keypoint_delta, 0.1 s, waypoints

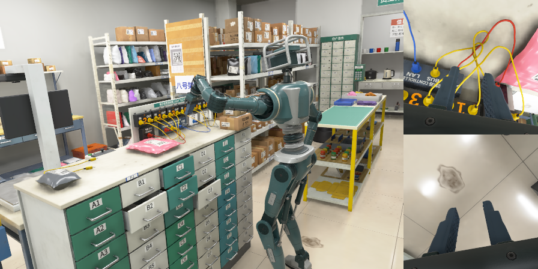R 699 931 2077, 1 100 0, -94 1 -35, 34. L -97 294 1760, -39 89 25, -53 0 -85, 32. Base. Camera 1515, -1 24 97, 100 6 0

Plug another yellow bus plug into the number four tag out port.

R500500501499501499499500499 L499500502501500499501500499 B495531494
